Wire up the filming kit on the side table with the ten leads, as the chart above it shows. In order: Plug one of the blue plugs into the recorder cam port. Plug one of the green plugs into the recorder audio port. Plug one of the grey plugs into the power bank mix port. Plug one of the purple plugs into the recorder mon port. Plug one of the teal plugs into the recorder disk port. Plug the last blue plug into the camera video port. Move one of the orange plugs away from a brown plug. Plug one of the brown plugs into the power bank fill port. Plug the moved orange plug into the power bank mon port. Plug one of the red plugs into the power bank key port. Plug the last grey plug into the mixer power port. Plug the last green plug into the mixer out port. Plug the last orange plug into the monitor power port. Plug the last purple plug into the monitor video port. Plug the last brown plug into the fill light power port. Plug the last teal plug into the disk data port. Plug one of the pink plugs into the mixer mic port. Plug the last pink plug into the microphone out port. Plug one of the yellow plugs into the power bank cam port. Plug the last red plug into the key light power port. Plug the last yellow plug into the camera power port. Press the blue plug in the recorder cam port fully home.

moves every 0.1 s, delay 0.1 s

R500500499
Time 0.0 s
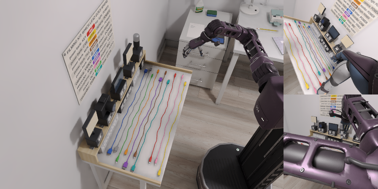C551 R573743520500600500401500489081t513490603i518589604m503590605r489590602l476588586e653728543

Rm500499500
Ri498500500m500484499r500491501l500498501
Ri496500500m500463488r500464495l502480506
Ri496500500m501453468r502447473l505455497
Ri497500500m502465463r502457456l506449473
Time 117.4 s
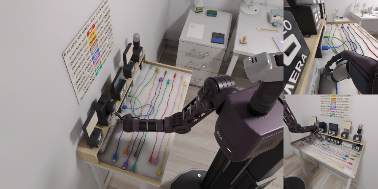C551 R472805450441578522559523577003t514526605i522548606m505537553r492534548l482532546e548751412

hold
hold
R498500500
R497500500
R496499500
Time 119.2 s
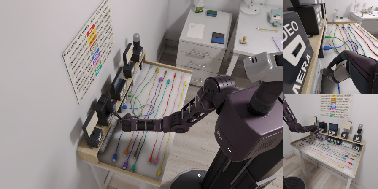C551 R470805450441578522559523577002t505529603i515549605m505537554r492534549l482534544e546750412

hold
Rr500501499l500501499
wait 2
R500500498t510524491i504476488
R502500498t510522492i504477490
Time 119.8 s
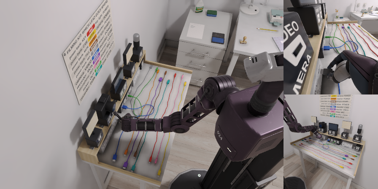C551 R470805450441578522559523577002t505528603i514549605m505538553r492536547l482535543e546750412

R504500497t509521492i503479490
R506501498500499500500t509521493i504480491
R507500499500494500500t508515496i503486495
R507498499500489500500t507509498i501491497
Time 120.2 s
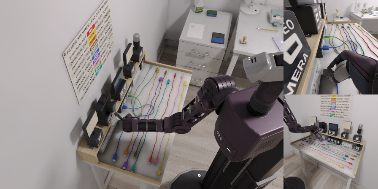C551 R472805449441578520557523579004t506527604i513548606m505538553r492536547l482535543e550751412

R508498499500486500500
R507499499500486500500e521504514
R504499500500491500500t503511497
hold
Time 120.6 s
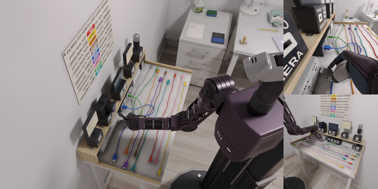C551 R474805449438578510543523588005t509526604i513549606m505538553r492536547l482535543e557753417

Rt501511497
hold
R501500499
hold
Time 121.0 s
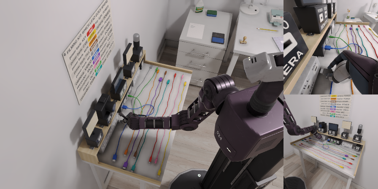C551 R474805449438578510542523588005t507526604i513549606m505538553r492536547l482535543e557753417

hold
hold
R503499493500498500500
R505498486501495500500
R504498481503487500500
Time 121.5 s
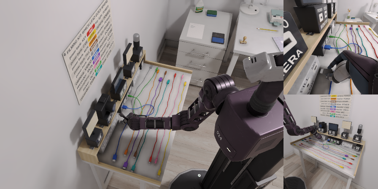C551 R475805447438578508540523589005t507526604i513549606m505538553r492536547l482535543e559754416

R501498481504478500500
R496499482505472500500
R493499483506469501500t502511497i502489496e515496524
R492500483506468501500t502510498i502490497e512494528
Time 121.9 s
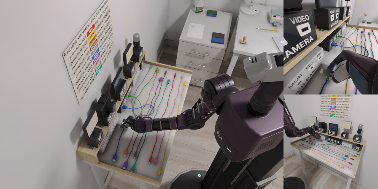C551 R474804439438578491506516599004t507527604i513549606m505538553r492536547l482535543e566754422

R492500485506468502500t502512497i502488496e509492531
R492500485505468503500t503514496i502487495
R492500484505468503500t503515495i502485494
R491500484505468504500t504517494i502484493
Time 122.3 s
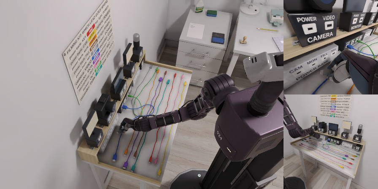C551 R471805432444578471462507592003t504527604i514548606m505538553r492536547l482535543e569750434

R490500484504469504500t506518494i503483492
R490502485503473504500t508519494i504482492
R490504488502479503500t511519495i503483493
R493507493501488502500
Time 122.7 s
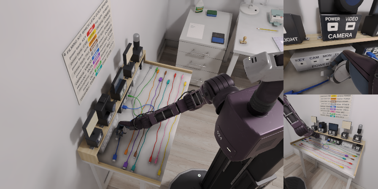C551 R467806425454577455430500571003t502527603i513547605m505538553r492536547l482535543e564745442

R497509497500495501500
R500510499500498500500t510514496i500487495
R501511500t509509498i498492497
R501510500i498491497
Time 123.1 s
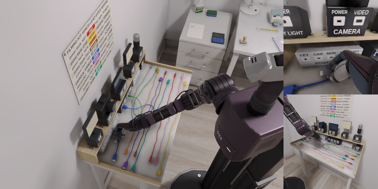C551 R466809425456576453426500568002t505528604i516548606m505538553r492536547l482535543e562745442

R501509500
R501506500
hold
R501500499t504512497i502488496
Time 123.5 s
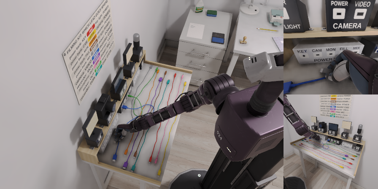C551 R467812425456576453426500568005t510527605i513550606m505538553r492536547l482535543e561746439

Rt503511497
hold
Rt503510497i501489496m500500501
Rt503506499i500494498m500500502r500500501l500500501
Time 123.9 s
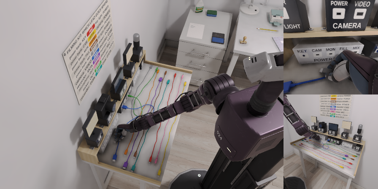C551 R467812425456576453426500568005t510527605i514550606m505538553r492536547l482535543e561746439

Rt502499500i499502499m500499505r500498505l500499503
Rt502495500i499506499m500499507r500498507l501497505
Ri499506499m500499506l501498505
Rt501496500i499505500m500500504r500500503
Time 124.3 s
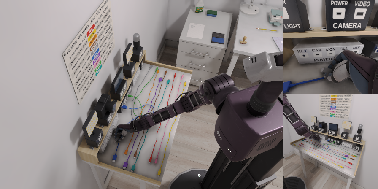C551 R467813425456576453426500568010t512523605i513555605m505536560r492534554l482533548e561747439

Ri500502500r500500502
Rt500499500m500500501l500500501
Rm500500501l500500501
Rt500501500
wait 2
R499493497502500501500
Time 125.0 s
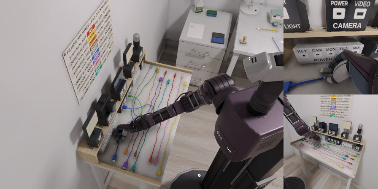C551 R467812425456576453426500568012t513522605i513557605m505537562r492534555l482533550e561747439

R497488493505498503500
R493489488511496508500
R490493485515494512500
R490498484515494512500
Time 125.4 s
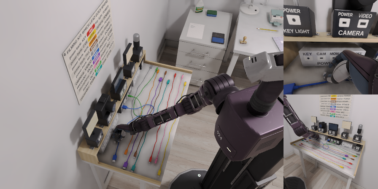C551 R464809422451577460424484563012t513522605i513557605m505537562r492534555l482533550e563750432

R492503486513495510500
R495508490508497506500
R499510493
R505506495
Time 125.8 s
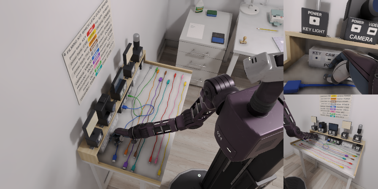C551 R462811418445577467423469556012t513522605i513557605m505537562r492534555l482533550e562754418

R511502495
R515500495
R517500494
R516498494t500499500
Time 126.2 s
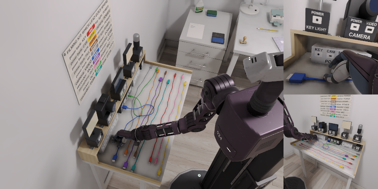C551 R467812416445577467423469556012t513522605i513557605m505537562r492534555l482533550e568755416

R513495496
R506489503497499498500e507494533
R498486510493499495500e495486556
R493493519488498490500e478476568
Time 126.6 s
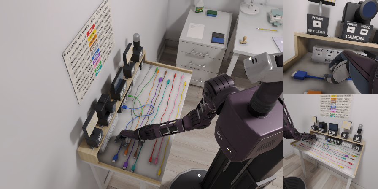C551 R470808417448577464422474557013t513521605i513557605m505537562r492534555l482533550e571752427

R491503525485498487500e466469562
R491505525487499488500e466471547
R493503519491499492500e474479528
R496501510496499495500
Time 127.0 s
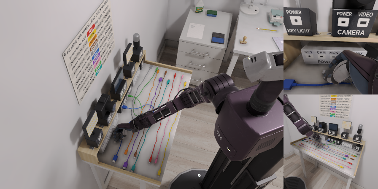C551 R467809425459577450419495558013t513521605i513557605m505537562r492534555l482533550e561744444

hold
R500499500500500500500
R501500499
hold
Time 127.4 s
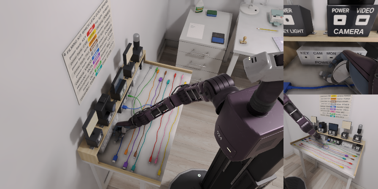C551 R466810427461576448419498558013t513521605i513557605m505537562r492534555l482533550e557741447

hold
hold
R501502499499501499500
R502505499499501498500
R502506499498501497500
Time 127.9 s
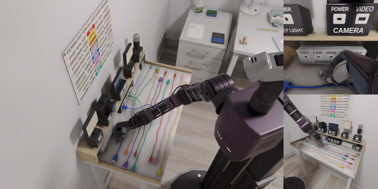C551 R467811426462576448419500559013t513521605i513557605m505537562r492534555l482533550e557741447

R501506499498501497500
R500505499498501497500
R501505499
R501503500499500499500
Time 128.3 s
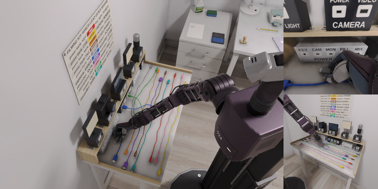C551 R467813426464576446420504560013t513521605i513557605m505537562r492534555l482533550e555740447

hold
hold
R500500499501500500500t500506500i500496500
R501500499502500501500
Rt500506500i500495500
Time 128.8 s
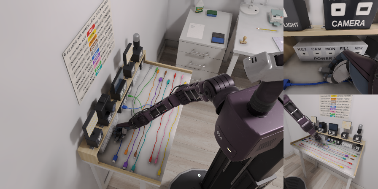C551 R467813427464576446420504559010t513524605i513556605m505537562r492534555l482533550e555741447

Rt500505500i500495500
R500500499t500505500i500497500
Rt501507498i501493498m500500499r500500499
Rt501515494i502485494m500500497r500500498l500500498
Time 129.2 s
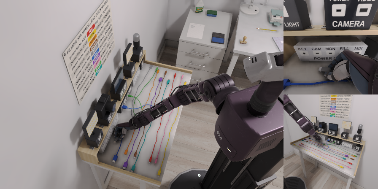C551 R467813427464577447420503560005t513528605i513553606m505537562r492534555l482533550e556741446

Rt502521491i503479491r500500497
Rt501514495i502486495m500500497l501500498
Rt501509497i502492498m500500497r500500498l501501498
Rr500500498
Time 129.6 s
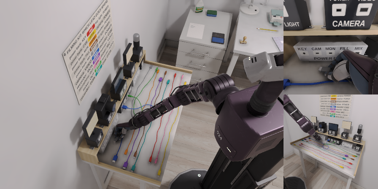C551 R467813426464577447420503560003t513528605i513552605m506537559r492534553l482533548e555741446

Rl501498500
Rl501498500
hold
Ri500491497l501499501
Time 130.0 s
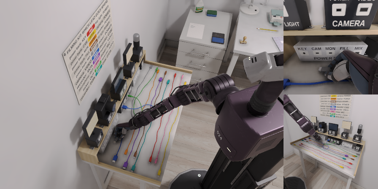C551 R467813426464577447420503560004t513528604i514552606m506537557r492534551l483532547e555741446

Rt501508497
Rl501499501
hold
hold
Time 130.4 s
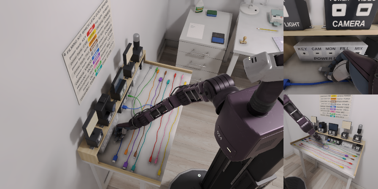C551 R467813426464577447420503560004t513528604i513552605m506537557r492534551l484531548e555741446

hold
hold
R500496499
R501491499500501500500
R503485501500506500500
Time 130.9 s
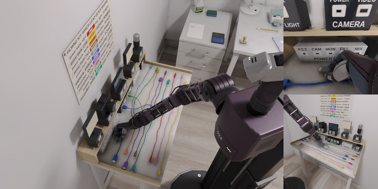C551 R467812426464577447420503560004t513528604i513552605m506537557r492534551l484531548e556741447

R507482505500512500500
R511484508500521501500
R514488511500528501500
R515491513500533500500e526521468
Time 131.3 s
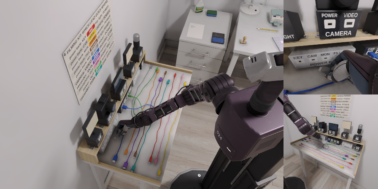C551 R470806430451576458438503579004t513528604i513552605m506537557r492534551l484531548e567745444

R514492513500535500500e518520463
R512493511501535500500e510519460
R512494510501534500500e503516458
R512494510500534500500e495512461
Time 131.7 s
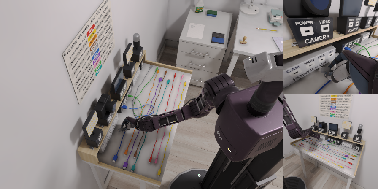C551 R476803437437577486482503598004t513528604i513552605m506537557r492534551l484531548e572752429

R512494510500535500500e489508467
R511495512501535500500e483506471
R509496514501533500500
R502502515500526500500
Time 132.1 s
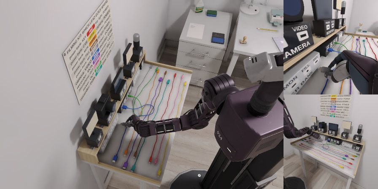C551 R480800443438577516529503596004t513528604i513552605m506537557r492534551l484531548e567755417

R494508513500517500500
R491510509500509500500
R492507505
R496503501
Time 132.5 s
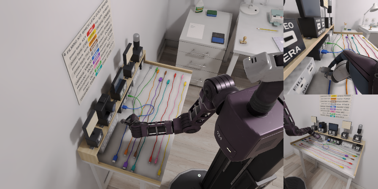C551 R478804448441577526544504590004t513528604i513552605m506537557r492534551l484531548e558754414

hold
R500500499
hold
hold
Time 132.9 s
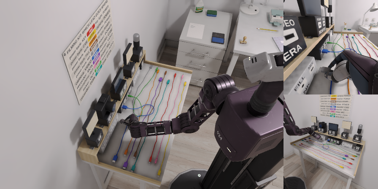C551 R477804448441577526544504590004t513528604i513552605m506537557r492534551l484531548e558754414

hold
R497501500503499500500
R494502501506498501500
R492503501507498501500
R493503501506498502500
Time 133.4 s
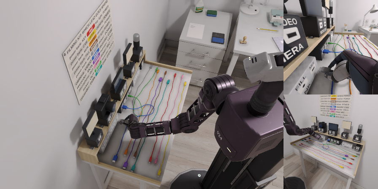C551 R475805448440575529542499591004t513528604i513552605m506537557r492534551l484531548e555753414

R494502501504499501500
R496501500
R497500500
hold
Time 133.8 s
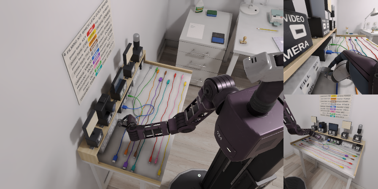C551 R473806449439573531541495591004t513528604i513552605m506537557r492534551l484531548e553752414

hold
R501499499
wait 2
R502498498t500501500i500499500m500500505r500500504l499502502
R503497497t500505499i501495499m500500504
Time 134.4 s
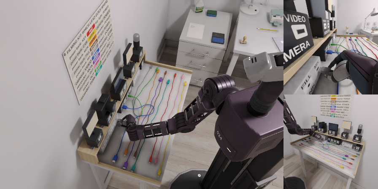C551 R473806449439573531541495591004t513528604i513552605m506537557r492533551l484531548e553752414

Rt501510497i502490497m500500501r499501500l499501500
Rt501512496i502488496m500500497r500500497l500500498
Rl501500498
Rm500500497r500500498l501501498
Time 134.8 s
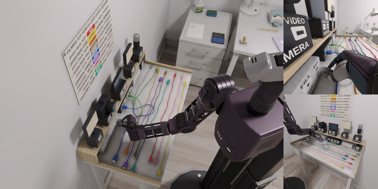C551 R473805449439573531541495591004t513528604i513552605m506537559r492534552l482532548e554753414

Rm500500497r500500498l501501498
Rr500500498l500500498
hold
Rm500500498r500501498l500500498
hold
Rl501499501
hold
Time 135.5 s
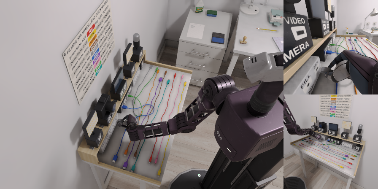C551 R473805449439573531541495591004t513528604i513552605m506537554r492534548l483531546e554753414

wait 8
R500499499t500503499i500496499m499500508r499499507l499501504
R500498498t501508498i501492498m499500506r499500505l499502503
Rt501512496i502488496m500501502r500501501l500501500
Rm500500497r500500498
Rr500500498l501501498
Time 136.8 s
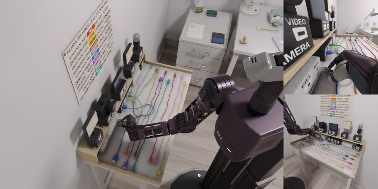C551 R473805448439573531541496591004t513528604i513552605m505537558r492535552l482533548e554753413

Rm500500497r500500498l501501498
Rr500500498
hold
Rm500501498r500501498l500500498
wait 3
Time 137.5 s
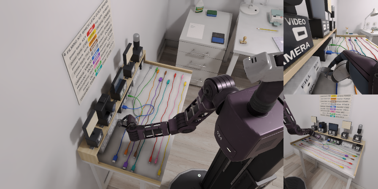C551 R473805448439573531541495591004t513528604i513552605m505538553r492535548l482534544e554753413

Rt501513496i502487495m500500499r499501499l500501499
hold
hold
Rl500501500
hold
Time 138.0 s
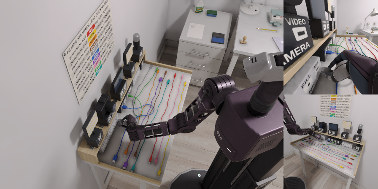C551 R473805448439573531541495591004t513528604i513551605m505538552r491536547l482535543e554753413

hold
Rt502520493i503482493
Rt503522491i504480491
Rt503522491i504479491
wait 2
